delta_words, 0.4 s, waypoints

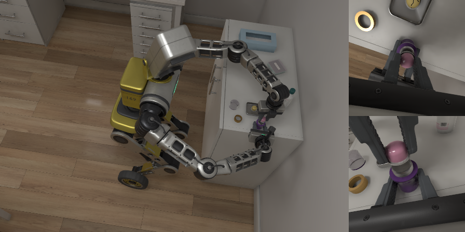R 508 1273 725, 16 39 91, 99 0 -17, 38. L 509 1207 726, 0 100 0, 100 0 2, 24. Base. Camera 1289, 6 86 51, 100 -7 0

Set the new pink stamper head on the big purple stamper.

R up 1 tipaway 0 close 37 L down 3 away 1 tipaway 0 close 5 B500500500
